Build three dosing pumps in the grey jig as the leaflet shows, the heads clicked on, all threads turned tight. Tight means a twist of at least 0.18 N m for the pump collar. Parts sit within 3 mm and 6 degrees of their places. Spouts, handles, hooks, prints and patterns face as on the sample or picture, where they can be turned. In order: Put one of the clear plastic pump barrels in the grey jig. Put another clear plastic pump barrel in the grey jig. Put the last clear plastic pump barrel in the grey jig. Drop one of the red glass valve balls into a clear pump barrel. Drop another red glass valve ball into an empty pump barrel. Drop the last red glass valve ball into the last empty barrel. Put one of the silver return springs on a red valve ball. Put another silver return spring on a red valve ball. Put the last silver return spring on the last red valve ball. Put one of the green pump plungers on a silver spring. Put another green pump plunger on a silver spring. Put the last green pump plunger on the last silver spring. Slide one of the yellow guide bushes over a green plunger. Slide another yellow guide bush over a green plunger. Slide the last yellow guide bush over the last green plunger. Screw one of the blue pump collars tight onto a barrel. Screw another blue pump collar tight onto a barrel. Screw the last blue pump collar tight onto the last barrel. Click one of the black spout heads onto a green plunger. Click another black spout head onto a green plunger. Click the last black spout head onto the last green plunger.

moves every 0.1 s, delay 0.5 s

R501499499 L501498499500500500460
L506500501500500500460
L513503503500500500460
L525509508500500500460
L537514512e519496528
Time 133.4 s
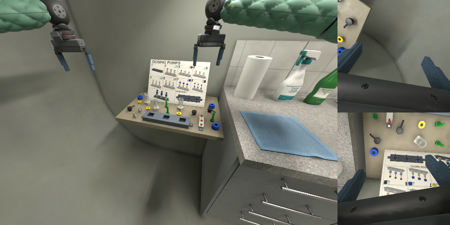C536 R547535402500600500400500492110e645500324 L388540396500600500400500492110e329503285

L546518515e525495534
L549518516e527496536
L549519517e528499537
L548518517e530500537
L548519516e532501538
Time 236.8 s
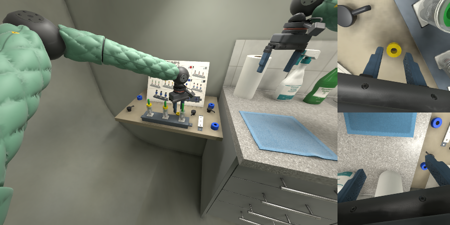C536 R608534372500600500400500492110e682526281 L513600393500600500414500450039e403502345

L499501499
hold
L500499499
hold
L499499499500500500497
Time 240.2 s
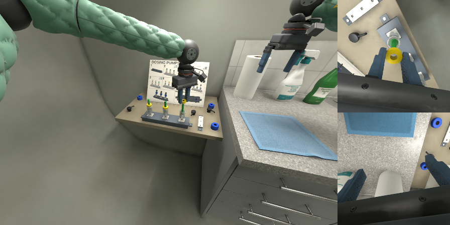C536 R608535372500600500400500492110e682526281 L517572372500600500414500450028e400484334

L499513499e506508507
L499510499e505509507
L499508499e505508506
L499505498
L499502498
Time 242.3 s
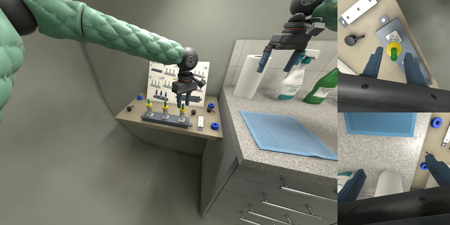C536 R608534372500600500400500492110e682526281 L517576372500600500414500450039e401486336

L541522490501490500500
L541522490500489499500e548508511
L541523490500489499500
L539524490501490500500
L535524491501492500500
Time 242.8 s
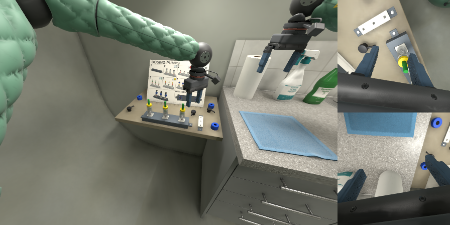C536 R608535372500600500400500492110e682526281 L531574370500600500419499442054e412482336

L526522494500494499500e534515508
L516521496500496499500e525514507
L507516497500497499500
L502509497
L500503499
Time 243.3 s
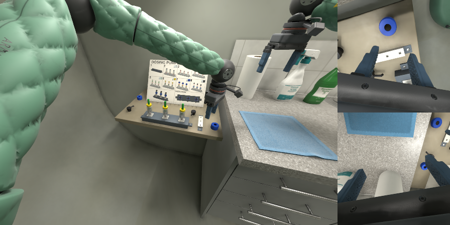C536 R608534372500600500400500492110e681526281 L553588365499600500431499427054e436485341

hold
hold
hold
L499503499
L500509499501500500500
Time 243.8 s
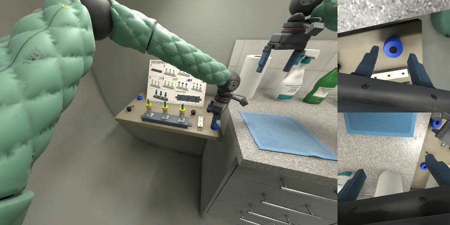C536 R608535372500600500400500492110e681526281 L560597363500600500436500423054e446489343

L500514499
L499514499
L499511499
L499506499500500500478
L500502499
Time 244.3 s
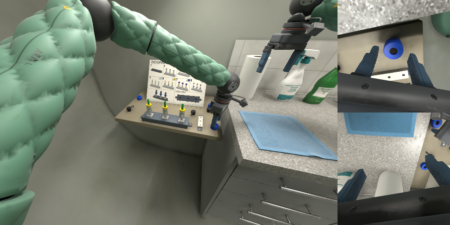C536 R608535372500600500400500492110e681526281 L560599363500600500436500423054e446489343

L500500499
hold
hold
hold
L499499499500500500493
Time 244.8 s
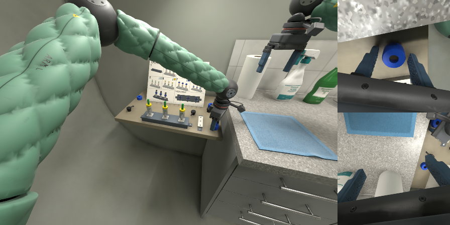C536 R608535372500600500400500492110e681526281 L560605363500600500436500423050e448493345

L499499499500500500504
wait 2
L499491499e504500500
L497482499500499500500
L490471500500495500500
L481464502500491500500
L471462505500487500500e476481489
L464465506500483500500e472479487
L461468507500482500500e471482488
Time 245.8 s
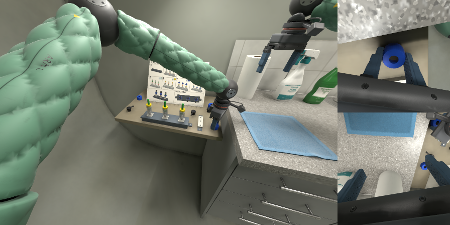C536 R608535372500600500400500492110e681526281 L560604363500600500436500423038e448492344

L461470507500482500500e471483487
L462472506500482500500
L461471507500482501500
L461473507500484501500
L462476507500486500500e475490487
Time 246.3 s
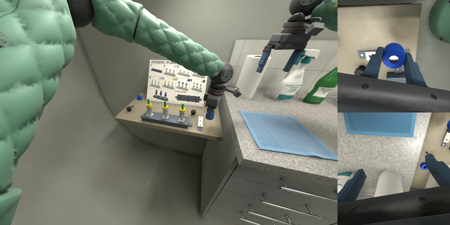C536 R608534372500600500400500492110e681526281 L549587366500600500452500412038e436480338

L467483505500489500500
L474492504500493500500
L484501503500496500500
L493506501500497500500
L498505499
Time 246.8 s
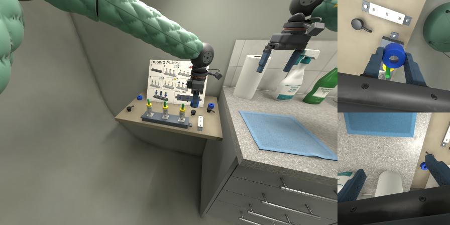C536 R608534372500600500400500492110e681526281 L528572370500600500484500401038e417470328

hold
hold
hold
L499500499
L499503499
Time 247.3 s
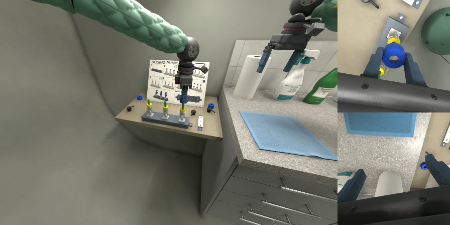C536 R608534372500600500400500492110e682526281 L517569373500600500497500400038e409467324

L499507499
L499509499
L499511499
L499513499e509507509
L499513499
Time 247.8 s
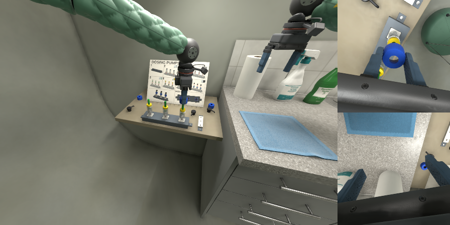C535 R608534372500600500400500492110e682526281 L517570372500600500497500400038e409468324

L500512499
L499510499
L499506499500504500500
L499503498500523500500
L499502498500543500500e491527518
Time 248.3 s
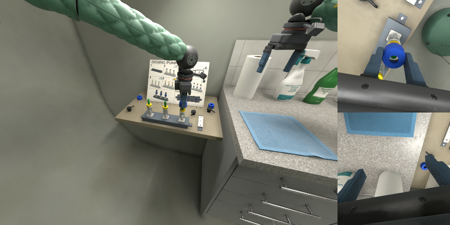C536 R608535372500600500400500492110e682526281 L517577372500600500497500400038e410469326

L499501499500552500500
L499500499500552500500e489532519
L499501499500553500500
L499501499500553500500e492530517
L499501499500553500500
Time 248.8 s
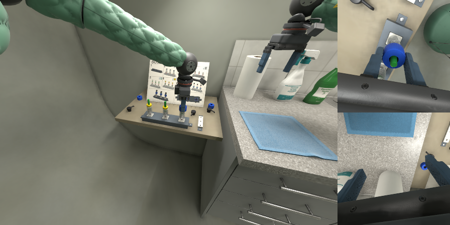C535 R608535372500600500400500492110e682526281 L517582372500600500483500402038e409474330

L499501499500554500500e495529515
L499500499500553500500
L500499499500555500500e497527513
L500499498500553500500
L499499498500554500500e498526511
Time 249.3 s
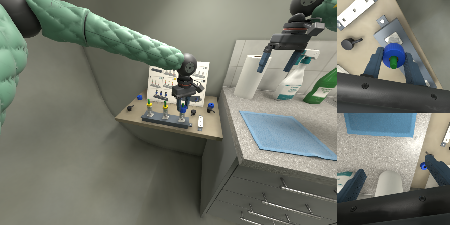C536 R608534372500600500400500492110e682526281 L517583372500600500408500461038e401488337

L499499499500554500500e499524510
L499499499499554500500
L499499499500554500500e500523509
L499499498500555500500
L499499498500554500500e502521508
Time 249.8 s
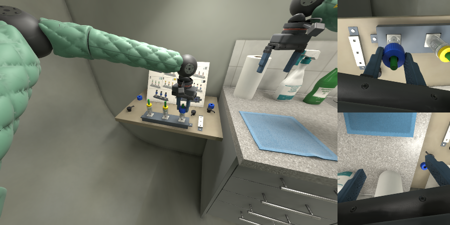C536 R608535372500600500400500492110e682526281 L517584372500600500419500558038e396502343

L499499499500553500500
L499499499500554500500e502519507
L499499499500555500500
L499499499500554500500e503518506
L499499499500554500500
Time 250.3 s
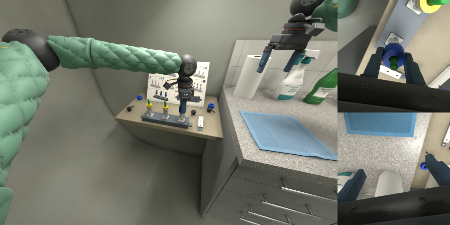C536 R608535372500600500400500492110e682526281 L517584372500600500508500600038e394512346

L499499499500553500500e504518506
L499499499500553500500
L499499499500553500500e503515505
L499499499500554500500
L499499499501555500500e503514504
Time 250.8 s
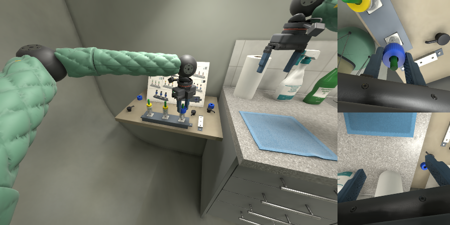C536 R608535372500600500400500492110e682526281 L517584372500600500589500546038e393521349

L499499499500551500500
L499499499500531500500
hold
hold
hold
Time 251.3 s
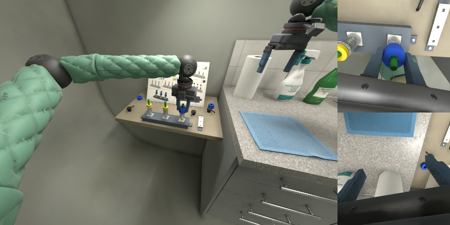C536 R608535372500600500400500492110e682526281 L517584372500600499586500449038e392529351

L499498499500479500510e505497501
L499498499500457500500e505492500
L499499499501448500500
L500499499501447500500e504489499
L499498499500449500500
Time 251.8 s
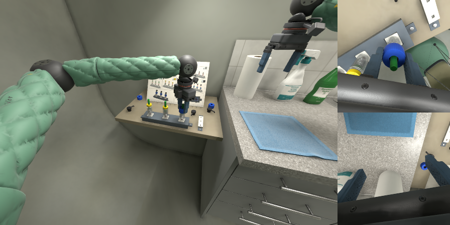C536 R608534372500600500400500492110e682526281 L517584372500600500552500415038e392532351

L499497499500449500500e504490499
L499499499500448499500
L499498499501448500500e504490499
L499499499500448500500e506488499
L500498499500448500500
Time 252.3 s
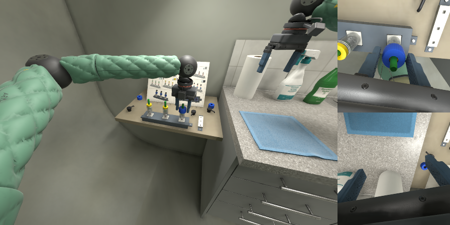C536 R608534372500600500400500492110e682526281 L517584372500600500595500470048e393527350

L499498498500449500500e506488498
L499499499500447500500
L499498499501448500500e507487498
L499499499501449500500
L500498499500448500500e508487498
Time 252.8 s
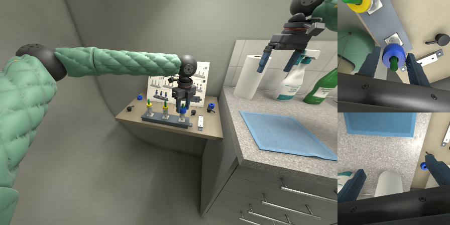C536 R608535372500600500400500492110e682526281 L517584372500600500578500563048e393520348

L500499499500448499500
L499498499500449500500e508484496
L498499498500448500500
L499498499500447500500e510483496
L499498499500447500500
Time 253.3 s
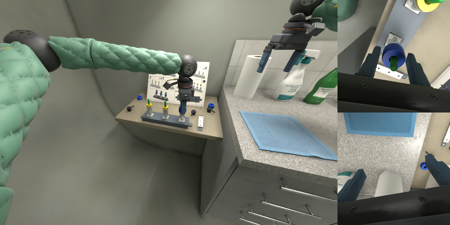C536 R608535372500600500400500492110e682526281 L517584372500600501492499600048e394511346

L499498499501449500500e511483495
L499499499501448500500
L500498499500449499500e513482494
L499498499500455499487
L499498499500492500500
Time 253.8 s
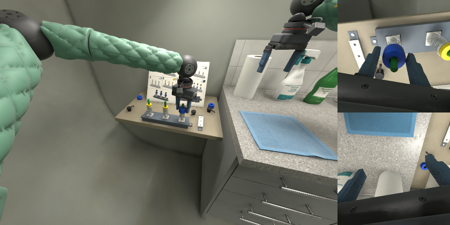C536 R608534372500600500400500492110e682526281 L517584372500600500412500547048e397500343

L499499499500533500500e498520511
L499500500500552500500
L499500499500555500500e495527513
L499499499500556500495
L499499499500555500500e497527512
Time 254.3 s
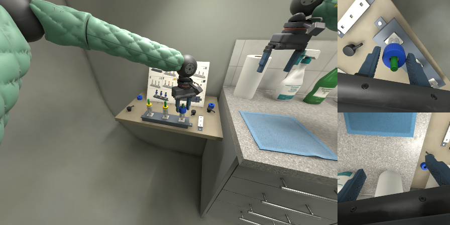C536 R608534372500600500400500492110e682526281 L517584372500600500409500458048e401489338

L499500499500555500500
L499500499500555500500e499524510
L499500499500555500500
L499500499500555500500e501523509
L499500499500555500500
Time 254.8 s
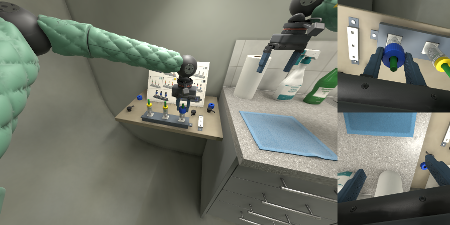C536 R608535372500600500400500492110e682526281 L517584372500600500408500540038e397500342

L499499499500555500500e502521508
L499499499501554500500
L500500498501554500500e504519507
L499499499500554500500e503517506
L499500499500555500500
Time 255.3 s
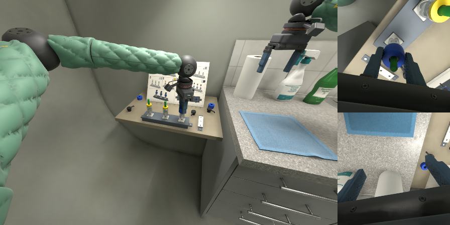C536 R608535372500600500400500492110e682526281 L517584372500600500487500599038e394511346

L499500499500555500500e503518506
L499499499500556500500
L499499499500555500500e503516505
L499500499500555500500
L499500499500554500500e503514504
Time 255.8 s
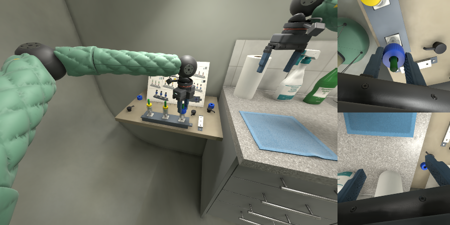C536 R608535372500600500400500492110e682526281 L517584372500600500579500561038e393520349

L499499499500555500500
L499499499500555500500e503514504
L499499499500550500500
L499499499500531500500
hold
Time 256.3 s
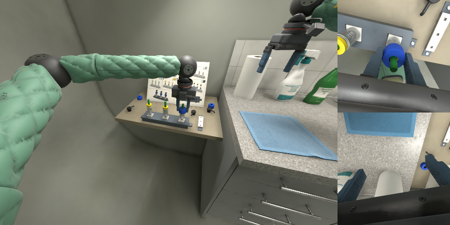C536 R608535372500600500400500492110e682526281 L517585372500600500593500463038e392529351

hold
L499499499501500500500
hold
L499499499
L499499499500496500510
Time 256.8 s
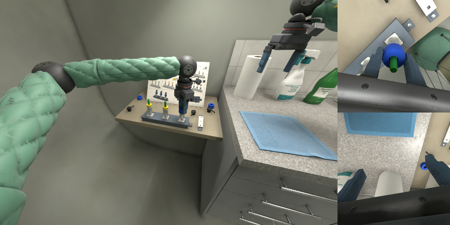C536 R608535372500600500400500492110e682526281 L517585372500600500529500404038e392534352

L499499499500477500509e505497501
L499499499500457500500
L499498499501449500500e505492500
L499498499501448500500e503489499
L500498498500447500500
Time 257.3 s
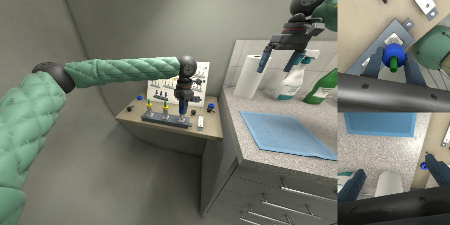C536 R608535372500600500400500492110e682526281 L517585372500600500528500404038e392534352

L499499498500447500500e505493500
L499499499500446500500e504489499
L499498499500446500500
L499498499501446500500e505489499
L499498499501447500500
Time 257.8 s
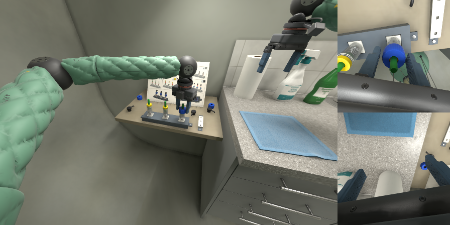C536 R608535372500600500400500492110e682526281 L517585372500600500585500448047e392529351

L500498499500446500500e504488498
L500498499500447499500
L499499499500446500500e506487498
L499499499500446500500
L499498499501446500500e507487498
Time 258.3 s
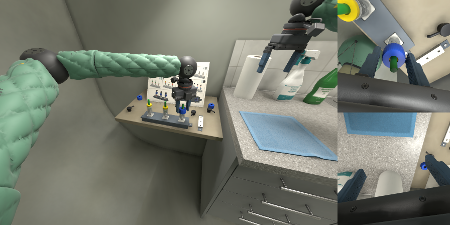C536 R608535372500600500400500492110e682526281 L517585372500600500589500545047e393522349

L499498498500446500500e507485497
L499498499500447500500
L499498499500447500500e509485497
L499499499500446499500
L499498499501446500500e509484496
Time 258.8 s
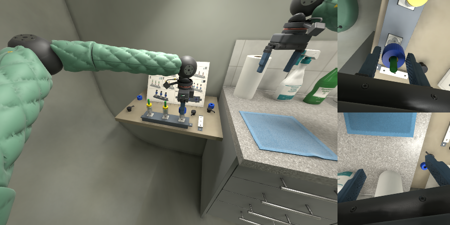C536 R608534372500600500400500492110e682526281 L517585372500600500508500600047e394514347

L499499499500445500500e511482495
L500498499500447500500
L499498499500446500500e512482495
L499498499501454500487
L499498499501491500500
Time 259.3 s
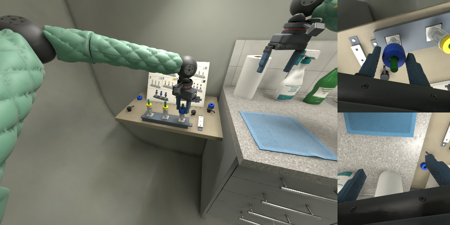C536 R608535372500600500400500492110e682526281 L517585372500600500420500560047e396504344

L499499499500533500500e498519509
L498500499499551500500
L499500499499554500500e496527512
L499500499500555500500
L499500499500554500500e498525511
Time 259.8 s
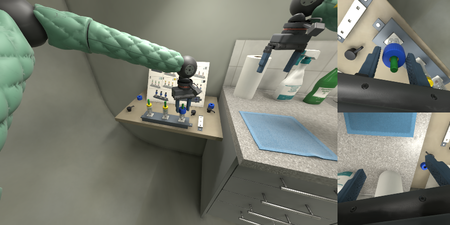C536 R608535372500600500400500492110e682526281 L517585372499600500406500466047e400492339

L499500499500555500500
L499500499500555500500e499524510
L499500499500555500500
L500500499500554500500e501521508
L500500499500555500500
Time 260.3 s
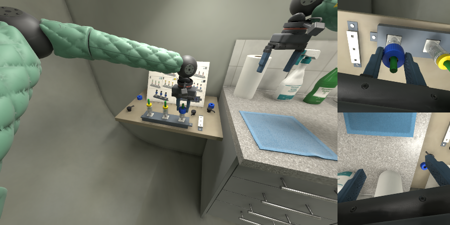C536 R608534372500600500400500492110e682526281 L517584372500600500411500546038e397502343

L500500499500555500500e502522508
L499500499500555500500
L499500499500554500500e501518506
L499500499500553500500
L500500498500553500500e503518506
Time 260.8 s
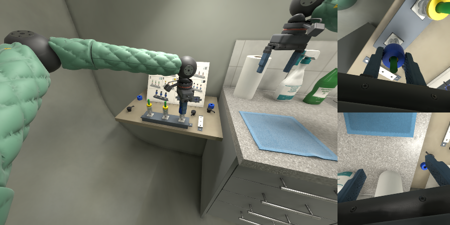C536 R608535372500600500400500492110e682526281 L517585372500600500494500600038e394513347

L499500498500555500500
L499500499500554500500e502517505
L499500499499553500500
L499500499500555500500e504517505
L499500498500555500500
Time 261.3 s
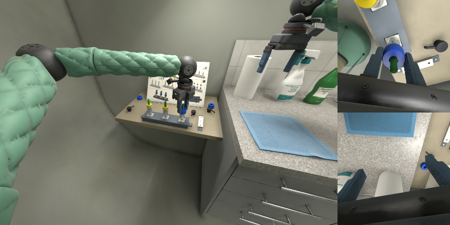C536 R608535372500600500400500492110e682526281 L517585372500600500582500557038e393522349

L499500498500551500504e504514504
L499499499500532500500
hold
hold
L499499499500501500500
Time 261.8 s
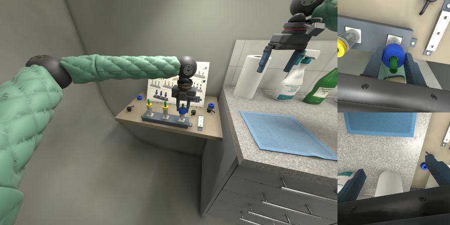C536 R608534372500600500400500492110e682526281 L517585372500600500591500460039e392529351

hold
hold
L499499499500510500500
L499499499500518500500
L499499499500514500500
hold
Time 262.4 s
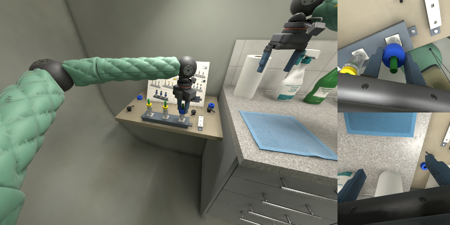C536 R608534372500600500400500492110e682526281 L517585372500600500562500422038e392532351

hold
L499499499501502500511
hold
hold
L499498499500501500500
